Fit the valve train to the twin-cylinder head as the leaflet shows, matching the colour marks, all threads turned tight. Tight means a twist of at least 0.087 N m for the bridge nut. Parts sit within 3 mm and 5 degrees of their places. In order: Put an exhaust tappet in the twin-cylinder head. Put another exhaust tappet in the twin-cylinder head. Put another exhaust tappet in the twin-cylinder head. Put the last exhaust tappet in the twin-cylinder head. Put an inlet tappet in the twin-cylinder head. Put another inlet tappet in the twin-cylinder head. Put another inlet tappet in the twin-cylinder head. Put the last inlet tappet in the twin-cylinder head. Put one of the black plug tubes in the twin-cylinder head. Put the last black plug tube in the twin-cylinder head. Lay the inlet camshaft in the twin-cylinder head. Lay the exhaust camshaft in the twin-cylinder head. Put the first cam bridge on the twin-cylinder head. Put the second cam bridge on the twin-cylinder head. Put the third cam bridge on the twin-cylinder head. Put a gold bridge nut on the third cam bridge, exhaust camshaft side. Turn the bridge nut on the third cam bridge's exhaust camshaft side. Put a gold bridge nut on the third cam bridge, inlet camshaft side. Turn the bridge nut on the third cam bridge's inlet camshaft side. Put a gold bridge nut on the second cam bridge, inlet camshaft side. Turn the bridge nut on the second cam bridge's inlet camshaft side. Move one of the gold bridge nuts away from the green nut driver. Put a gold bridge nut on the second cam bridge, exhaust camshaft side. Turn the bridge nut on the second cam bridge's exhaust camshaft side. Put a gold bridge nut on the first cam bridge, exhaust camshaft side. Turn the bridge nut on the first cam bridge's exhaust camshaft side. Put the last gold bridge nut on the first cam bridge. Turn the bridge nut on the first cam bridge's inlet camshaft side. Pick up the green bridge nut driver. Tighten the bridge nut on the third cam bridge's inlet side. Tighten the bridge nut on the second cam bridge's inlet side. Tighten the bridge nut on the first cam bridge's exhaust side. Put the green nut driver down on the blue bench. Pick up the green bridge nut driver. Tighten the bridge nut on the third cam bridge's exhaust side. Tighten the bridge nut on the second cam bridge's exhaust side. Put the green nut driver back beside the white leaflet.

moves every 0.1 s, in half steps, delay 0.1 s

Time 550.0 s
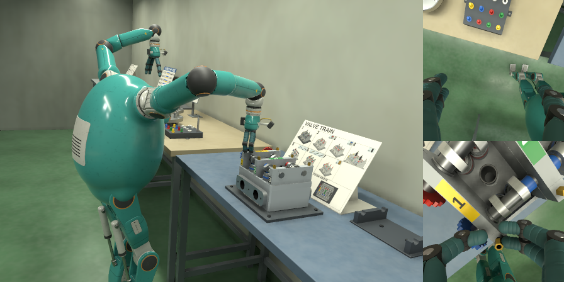C514 R543591586500600500473500404016t500484629i512515630m488519632e493522530 L417535774500600500560500420126t500575645i512426647m488426647e352506751

R471500518m500493497
R468500504t500499500m500491496
R471502486m500494497
R470502472m500499499
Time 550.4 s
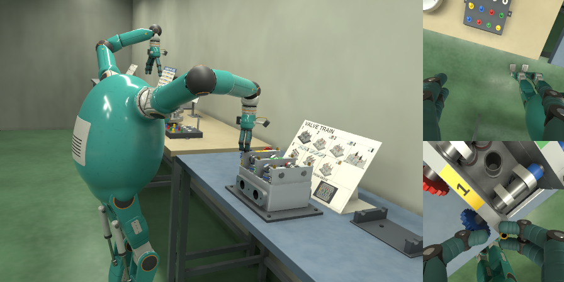C514 R539591588501600500473501404013t500484629i512513630m488514630e492521529 L417535775500600500560500420126t500575645i512426647m488426647e352506751

R482500471i500504502m500501501
R502498475
R528500486
R539502499t500503499i500500499
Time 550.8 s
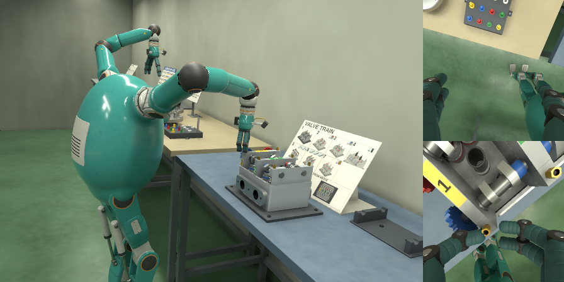C514 R537591583500600500473500404018t500480631i512515631m488514630e488520528 L415535775501600500560499420126t500575645i512426647m488426647e352506751

R531502513t500505498i500500499m500501500
R513500527t500503499
R493498532t500501500
R479498528
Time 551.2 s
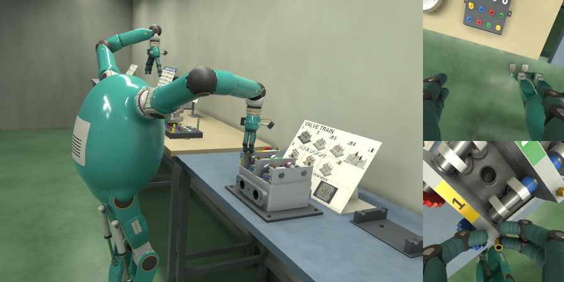C514 R543591586500600500473500404016t500485629i512515630m488519632e493522530 L416535774500600500560500420126t500575645i512426647m488426647e352506751

R471500518m500494498
R469500502m500492497
R472502484t500499501i500499500m500494498e472496484
R470502472
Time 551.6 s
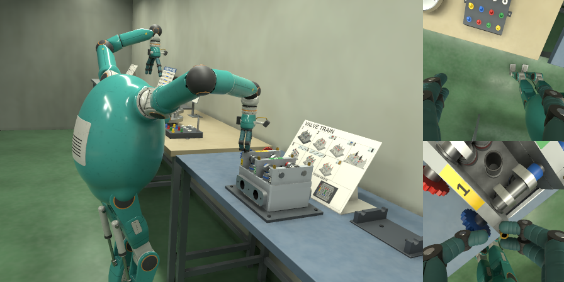C514 R539591588501600500473501404013t500485629i512514630m488515630e492521530 L417535775500600500560500420126t500575645i512426647m488426647e352506751

R482500471i500503502m500500501
R506498474m500502501
R530500486
R539502499t500503498
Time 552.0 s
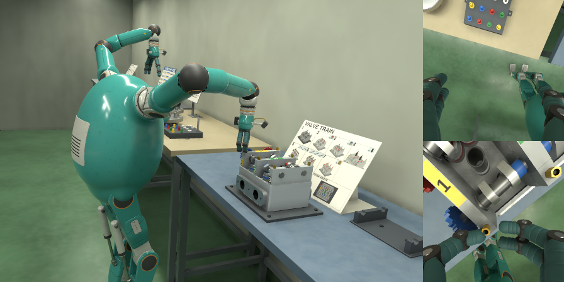C514 R537591583500600500473500404017t500480631i512515631m488514631e488520527 L415535775501600500560499420126t500575645i512426647m488426647e351506751

R530502512
R513500527
R494498530
R481498529
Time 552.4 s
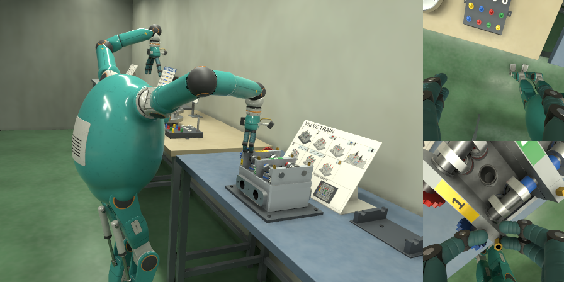C514 R543591586500600500473500404016t500484629i512515631m488519632e493522530 L416535774500600500560500420126t500575645i512426647m488426647e352506751

R473500519m500494498
R469500502m500492497
R472502484i500499499m500494497
R470502474
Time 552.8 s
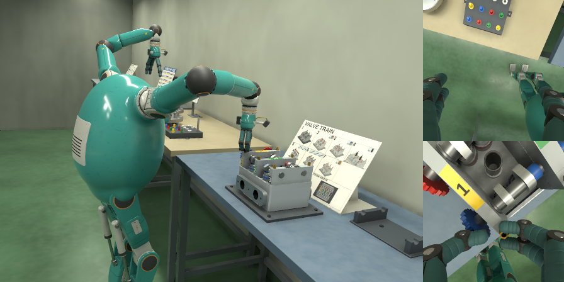C514 R539591588501600500473501404013t500485629i512514630m488515631e492521529 L417535775500600500560500420126t500575645i512426647m488426647e352506751

R482500471t500499501m500501500
R506496474i500502501
R530500486
R542504498
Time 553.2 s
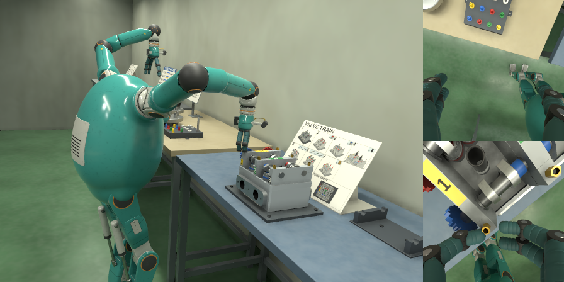C514 R537591583500600500473500404017t500480631i512515630m488514630e487520528 L415535775501600500560499420126t500575645i512426647m488426647e351506751

R531502513t500505498
R513498527
R493498532t500501499
R479500528
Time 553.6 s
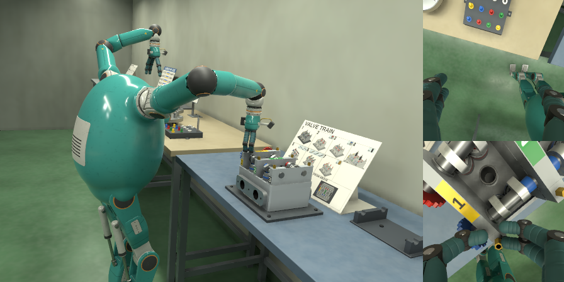C514 R543591586500600500473500404015t500485629i512515631m488519632e493522530 L416535774500600500560500420126t500575645i512426647m488426647e352506751

R471500518t500499500m500494498
R471500503m500492498
R471502486
R470502472m500497499
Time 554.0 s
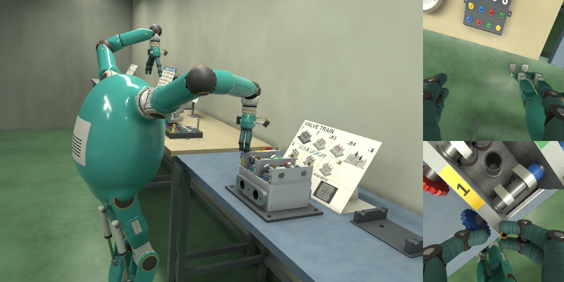C514 R539591588501600500473501404013t500484629i512514630m488515631e492521529 L417535775500600500560500420126t500575645i512426647m488426647e352506751

R482500471m500500499
R506498474m500501500
R530500486m500502501
R540502497
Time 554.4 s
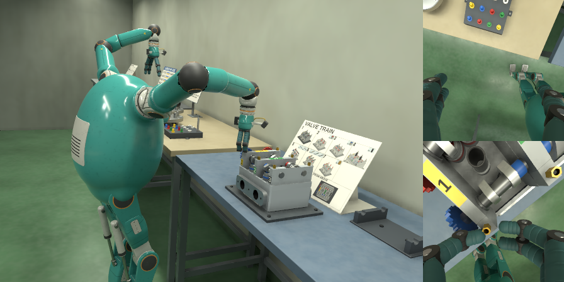C514 R538591583500600500473500404017t500480631i512515631m488514630e488519528 L415535775501600500560499420126t500575645i512426647m488426647e351506751

R530502512t500505498
R513500527t500502499
R493498532
R479500528
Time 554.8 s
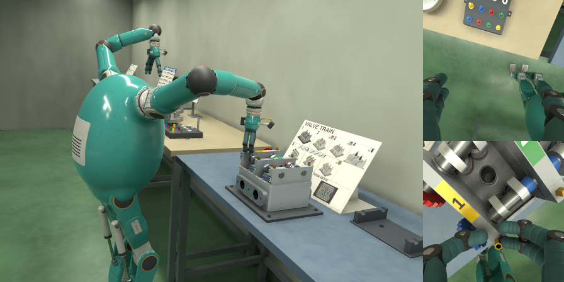C514 R543591586500600500473500404016t500484629i512515631m488519632e493521530 L416535774500600500560500420126t500575645i512426647m488426647e352506751

R471502518m500494497
R469500502m500492497
R471502486t500499501m500495497e475498487
R471500475
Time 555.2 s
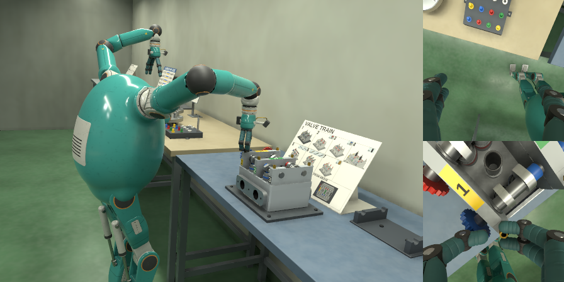C514 R539591588501600500473501404013t500485629i512513630m488515630e492521529 L417535775500600500560500420126t500575645i512426647m488426647e352506751

R482498471m500501500
R505498474
R528502486
R540504497m500501501
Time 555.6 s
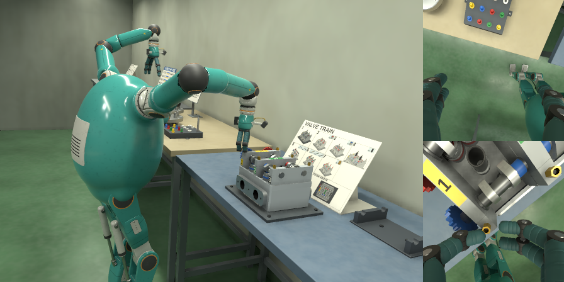C514 R537591583500600500473500404017t500480631i512515631m488514630e488520527 L415535775501600500560499420126t500575645i512426647m488426647e352506752

R532502511t500504498
R514500528
R493498532
R479498528
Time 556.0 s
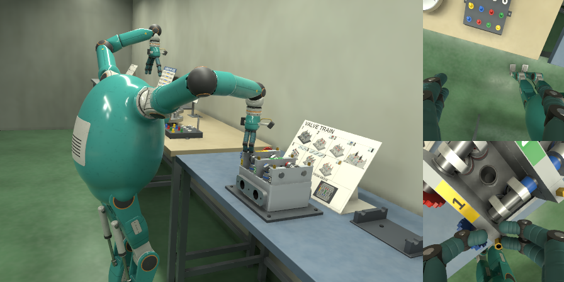C514 R543591586500600500473500404016t500484629i512515631m488519632e493522530 L416535774500600500560500420126t500575645i512426647m488426647e352506752

R471500518m500494498
R469500502m500492497
R472502484t500499501
R471502475
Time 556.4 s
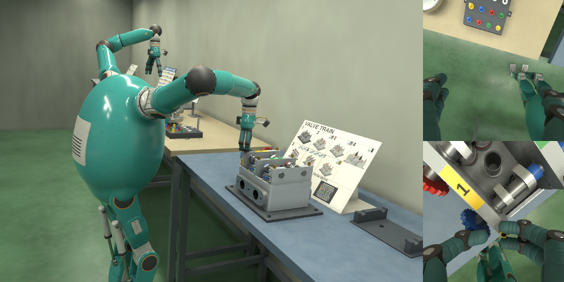C514 R539591588501600500473501404013t500484629i512513630m488515631e492521529 L417535775500600500560500420126t500575645i512426647m488426647e352506752

R482500471m500501500
R503498473
R513500484
R514502488t500503498
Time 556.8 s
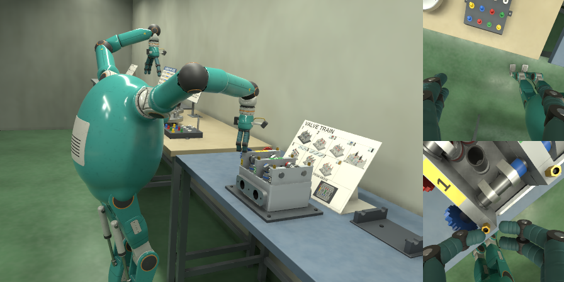C514 R537591583500600500473500404018t500480631i512515631m488514630e487520527 L415535775501600500560499420126t500575645i512426647m488426647e352506751

Rt500505497
Rt500506497
Rt500507497
R505502493t500508496
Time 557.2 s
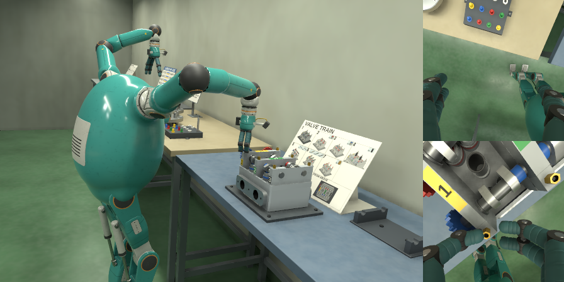C514 R538591583500600500473500404019t500479631i512515631m488515630e488520528 L416535775500600500560500420126t500575645i512426647m488426647e352506752

R519502497t500509496
R529500503t500509496
R524500516t500508496
R510500528t500502499
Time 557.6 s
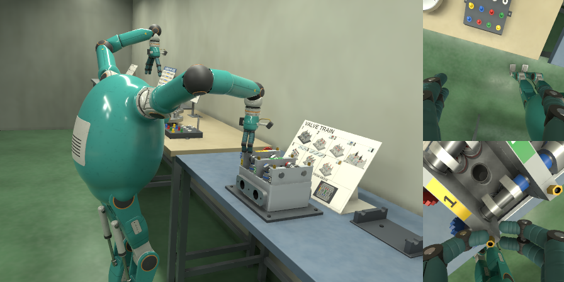C514 R542591583500600500473500404011t500487628i512515631m488515630e490521529 L416535775500600500560500420126t500575645i512426647m488426647e352506752

R491500531t500497501
R478500528t500495503
R469500517t500496502m500493498
R470500498m500492498
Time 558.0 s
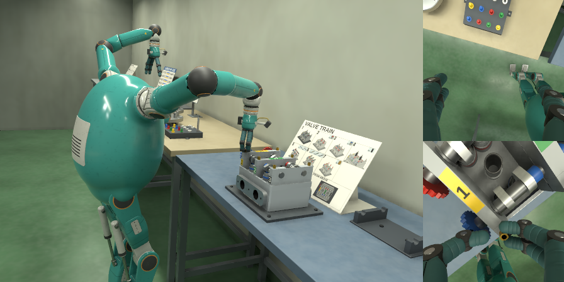C514 R540591589500600500473500404015t500486628i512515631m488519632e494522530 L416535774500600500560500420126t500575645i512426647m488426647e352506751

R471502481m500496499
R473500471m500499500
R485498470m500501500
R510498476
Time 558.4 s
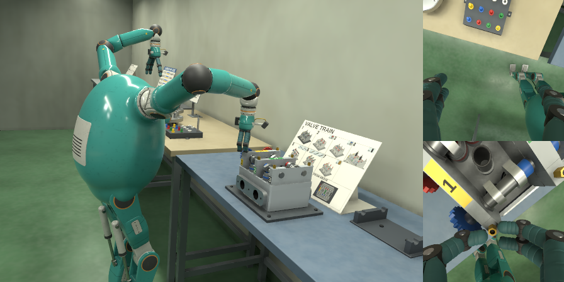C514 R536591584500600500473500404015t500483630i512514631m488514630e487520528 L416535775500600500560500420126t500575645i512426647m488426647e352506752

R531502489
R541504500
R529502514t500504498
R507500529
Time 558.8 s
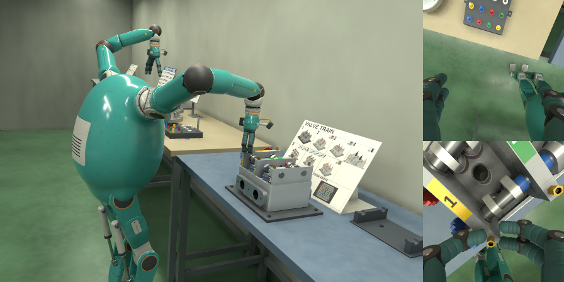C514 R542591583500600500473500404015t500483630i512515631m488515630e490521529 L417535775500600500560500420126t500575645i512426647m488426647e352506752

R491498533
R478500527t500500501
R470500515m500493498
R470500498t500499501m500492497e479498487
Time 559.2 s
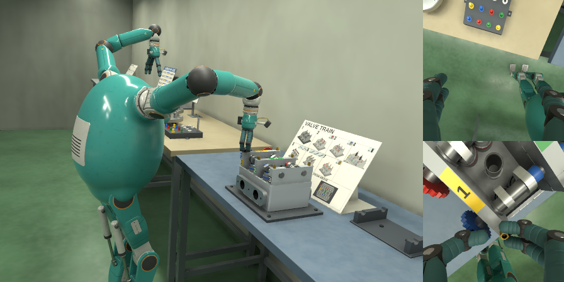C514 R540591589500600500473500404015t500485629i512515631m488519632e494522530 L416535774500600500560500420126t500575645i512426647m488426647e352506751

R471502481m500496499
R473502471m500499500
R485500470m500501500
R514498478
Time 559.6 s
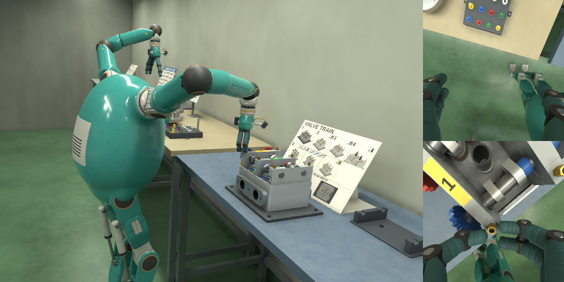C514 R536591584500600500473500404013t500484630i512515631m488514630e489521528 L416535775500600500560500420126t500575645i512426647m488426647e352506751

R534502491m500501500
R541502500
R528502516t500504498
R510498528t500502499
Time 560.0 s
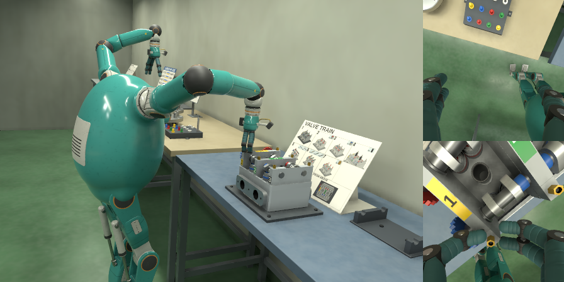C514 R542591584500600500473500404015t500483630i512515631m488515630e490521529 L417535775500600500560500420126t500575645i512426647m488426647e352506751

R489498530t500501500
R478500527
R472502516m500494498
R470500498t500499500m500492497
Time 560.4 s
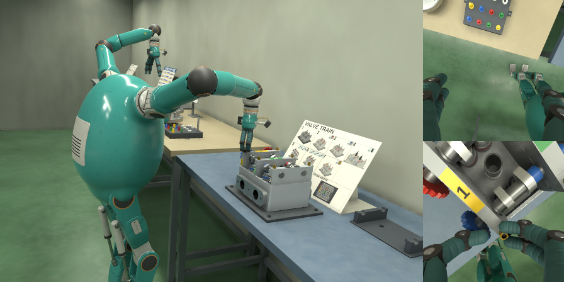C514 R540591589500600500473500404015t500485629i512515631m488519632e494522530 L416535774500600500560500420126t500575645i512426647m488426647e352506751

R471502481m500495498
R472502473t500499500m500498499
R485500470m500501500
R512498477m500502501
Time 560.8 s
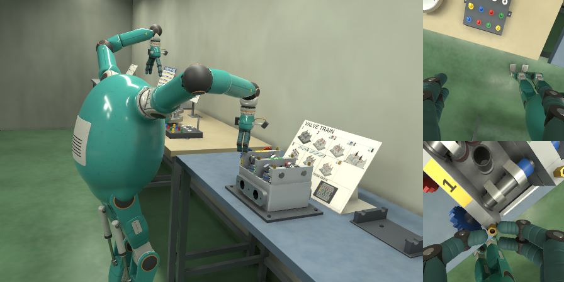C514 R537591584500600500473500404013t500484629i512514630m488513630e489520528 L417535775500600500560500420126t500575645i512426647m488426647e352506751

R531502489
R537504500t500504499
R526502515t500504498
R509498530t500502499
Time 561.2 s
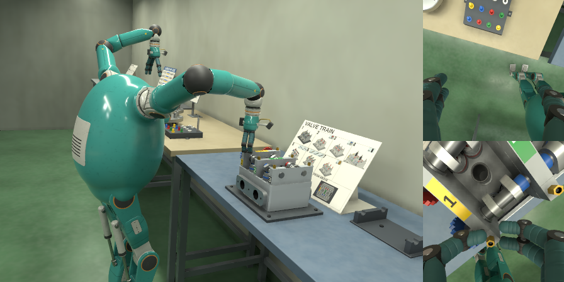C514 R542592583500600500473500404015t500483630i512515631m488515631e490521529 L417535775500600500560500420126t500575645i512426647m488426647e352506751

R491498531
R478500527t500499500
R470500515m500493497
R470500498t500499501m500492497
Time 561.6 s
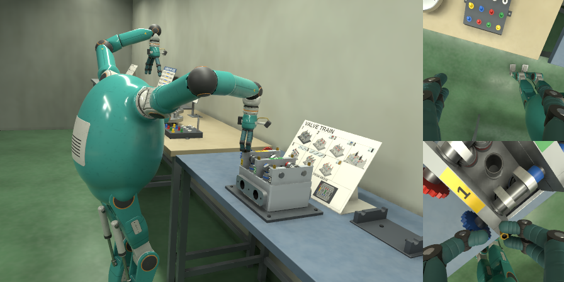C514 R540591589500600500473500404016t500485628i512515631m488519632e494522530 L416535774500600500560500420126t500575645i512426647m488426647e352506751

R471502481m500495498
R472502473m500498499
R485500470m500501500
R513498475
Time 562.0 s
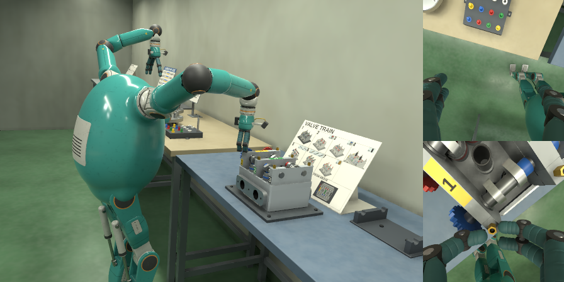C514 R536591584500600500473500404013t500484630i512514630m488513630e489520528 L417535775500600500560500420126t500575645i512426647m488426647e352506751

R533502488
R544502494t500503499m500501501
R539502495t500503499
hold
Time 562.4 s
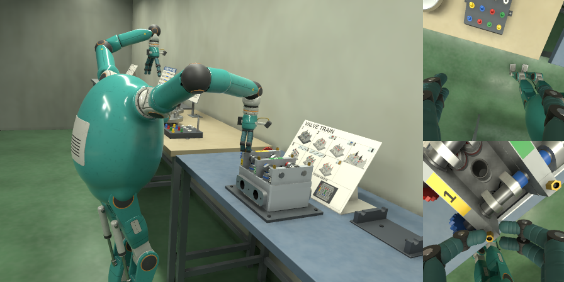C514 R541591583500600500473500404015t500483630i512515631m488515630e489520528 L416535775500600500560500420126t500575645i512426647m488426647e351506751

hold
hold
hold
Rt500499500
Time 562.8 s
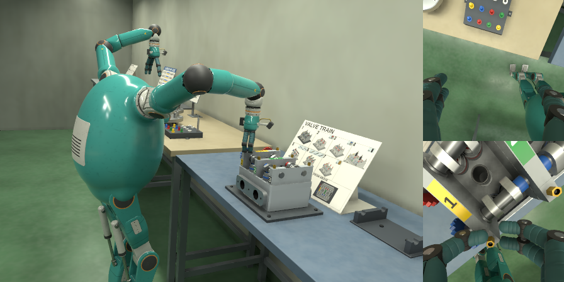C514 R542591583500600500473500404014t500484629i512515631m488515631e491521529 L416535775500600500560500420126t500575645i512426647m488426647e352506751

R503502499
hold
hold
R489498511
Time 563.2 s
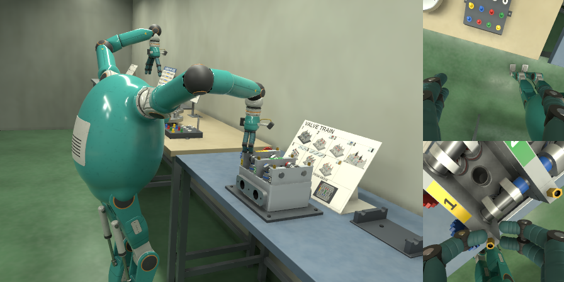C514 R542591583500600500473500404015t500484629i512515631m488515631e491521529 L416535775500600500560500420126t500575645i512426647m488426647e352506751

R481492520
R485462515e497504497
R495432507e495504496
R498432499e495502496
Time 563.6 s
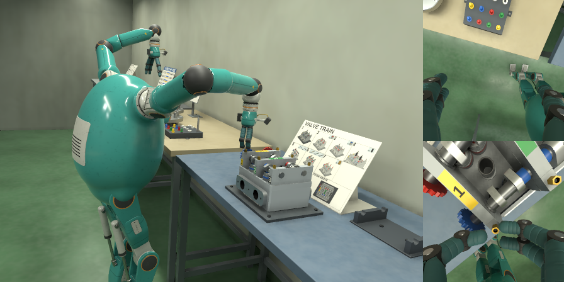C514 R539586586500600500473500404015t500483629i512515631m488515631e490521529 L416535775500600500560500420126t500575645i512426647m488426647e352506751

R499448497
R500470500
hold
hold
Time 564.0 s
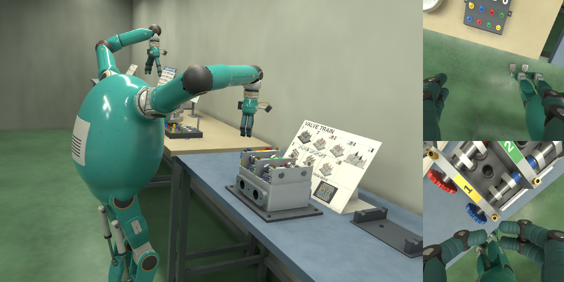C514 R539576586500600500473500404015t500483629i512515631m488515631e490521528 L416535775500600500560500420126t500575645i512426647m488426647e352506751

hold
hold
B500499506
B500496517
B499493529
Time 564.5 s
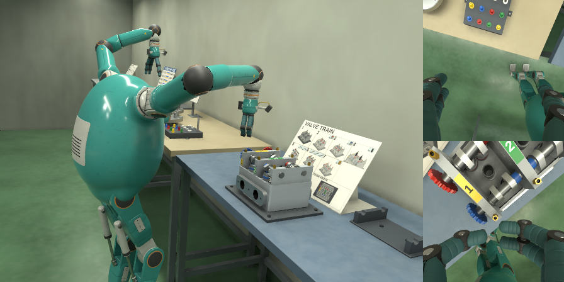C514 R540576586500600500473500404015t500483629i512515631m488515631e491521529 L415535775500600500560500420126t500575645i512426647m488426647e351506751

B499491539
B499489549
B499487558
B498485566
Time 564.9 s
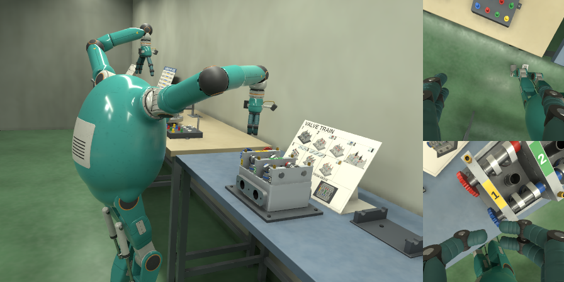C514 R547576598500600500485500401015t500483629i512515631m488515631e505521535 L402535771500600500569500428126t500575645i512426647m488426647e341506740

B498484570
B499483575
B499483576
B499483577
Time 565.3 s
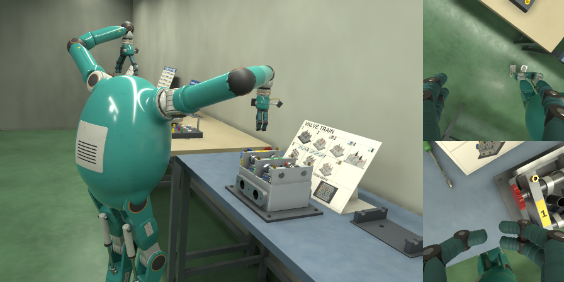C514 R556576622500600500506500400015t500483629i512515631m488515631e528521552 L377535759501600500583500444126t500575645i512426647m488426647e324506717

B499484574
B499484570
B499485564
B499487557
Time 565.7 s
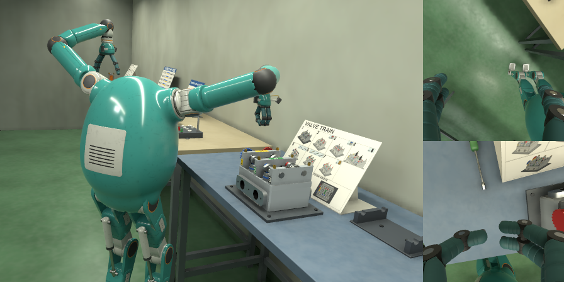C514 R560576649500600500529500404015t500483629i512515631m488515631e549521575 L355535743501600500593499464126t500575645i512426647m488426647e313506688

B499489549
B499492539
B499494528
B499496517
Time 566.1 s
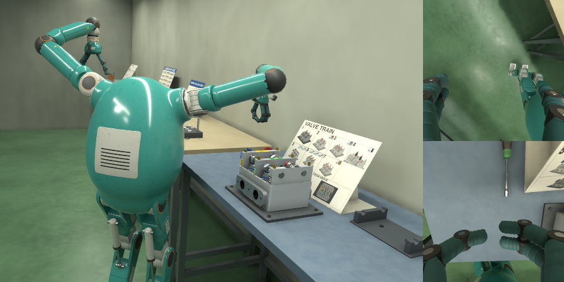C514 R559576667500600500543500410015t500483629i512515631m488515631e560521592 L342535728500600500598500479126t500575645i512426647m488426647e309506668

hold
hold
hold
hold
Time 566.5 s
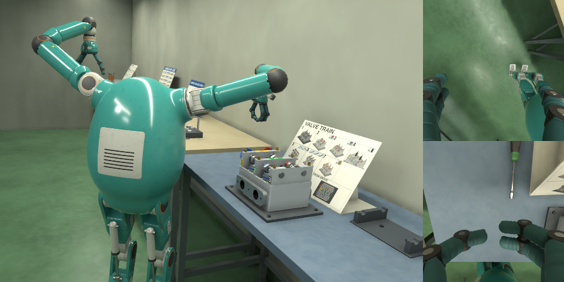C514 R559576671500600500546500411015t500483629i512515631m488515631e562521596 L340535725500600500598500482126t500575645i512426647m488426647e308506664

hold
hold
Rt500497504i500504504m500504504
Rt500482514i500518513m500518513
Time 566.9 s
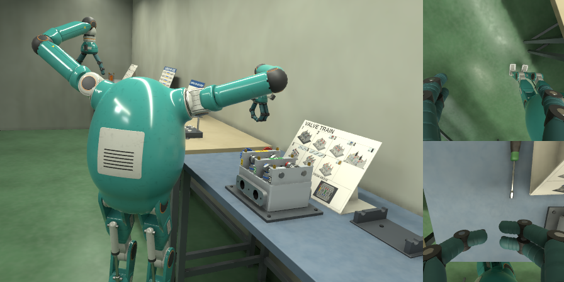C514 R559576671500600500546500411015t500483629i512515631m488515631e562521595 L340535725500600500598500482126t500575645i512426647m488426647e308506664

Rt500461518i500540517m500540517
Rt500449512i500547513m500547513
Rt500459504i500541504m500541504
hold
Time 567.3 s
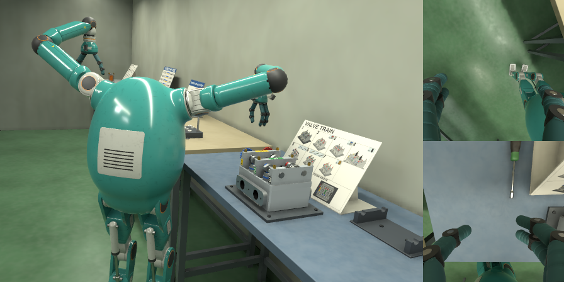C514 R559576671500600500546500411082t500450648i512549648m488549649e562521595 L340535725500600500598500482126t500575645i512426647m488426647e308506664

Rt500490498i500512498m500512498
hold
Rt500500499i500500499m500501499
R509500500498500501500t500510499i500490499m500490499
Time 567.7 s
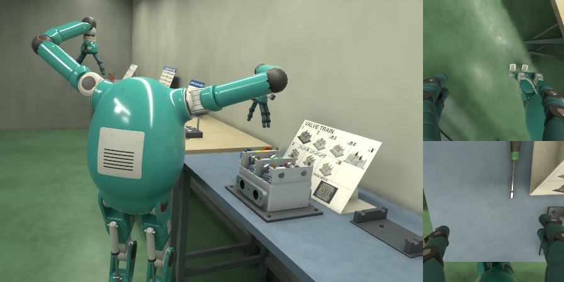C514 R559576671500600500546500411126t500425646i512574647m488574647e562521595 L340535725500600500598500482126t500575645i512426647m488426647e308506664

R523502503t500511499i500489499m500488499
R539512504496500502500t500511499i500489499m500490499
R555526506493502503500t500508500i500489500m500489500
R562536505494502505500t500507500i500487500m500488500
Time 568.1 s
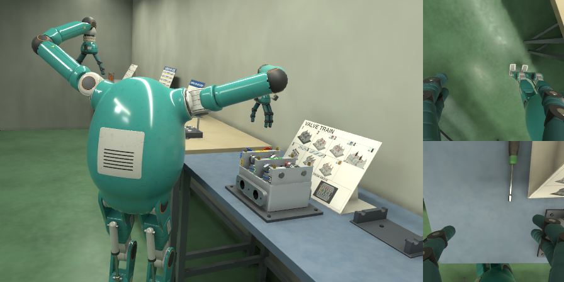C514 R564577671499600498546499411109t500436645i512562646m488562647e562521597 L340535725500600500598500482126t500575645i512426647m488426647e308506664

R562538507494502505500t500506500i500487500m500488500
R560540506491502504500t500506500i500488500m500488500
R560542506491502504500t500506500i500488500m500488500
R558542507493502503500t500507500i500488500m500488500
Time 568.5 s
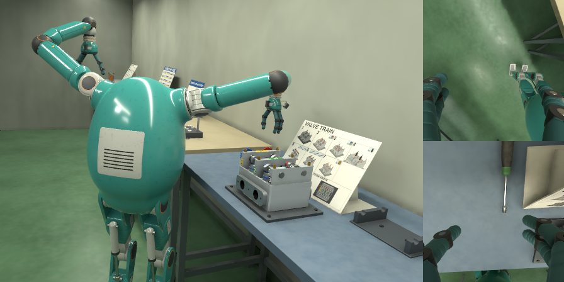C514 R577586673495600492544495410087t500444646i512548646m488549647e565524603 L340535725500600500598500482126t500575645i512426647m488426647e308506664

R558542507493500503500t500509500i500488500m500488500
R557542505493500503500t500510500i500495500m500495500
R557544505493502503500t500510500i500495500m500495500
R555546506491502504500t500509500i500497500m500496500
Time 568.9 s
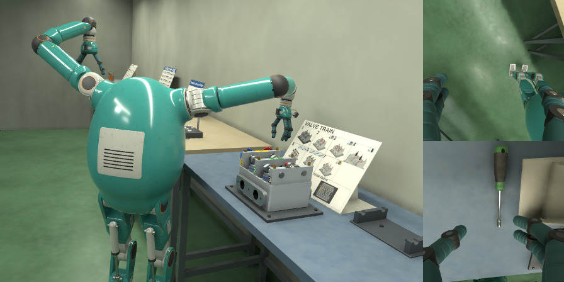C514 R590595674491599486544491411065t500453646i512535646m488536647e567528612 L340535725500600500598500482126t500575645i512426647m488426647e308506664

R553546507490502502500t500510500
R555548506492502501500t500505499i500495499m500495499
R553550505495502502500t500501500i500499500m500499500
R544548504495500502500t500504500i500497500m500497500
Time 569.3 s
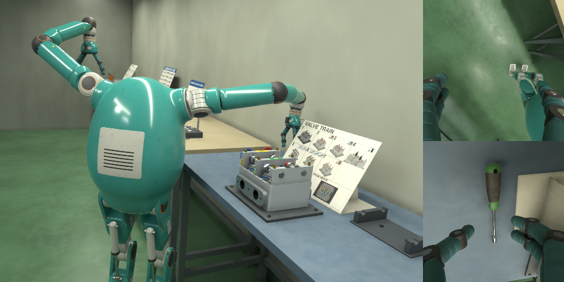C514 R602606675488597479543486411051t500464646i512532646m488532647e569536624 L340535725500600500598500482126t500575645i512426647m488426647e308506664

R535546504t500514497i500491498m500490498
R521538504497500499500t500501500i500500501m500499500
R509528500t500499500i500503500m500503500
R502518499i500506501m500506501
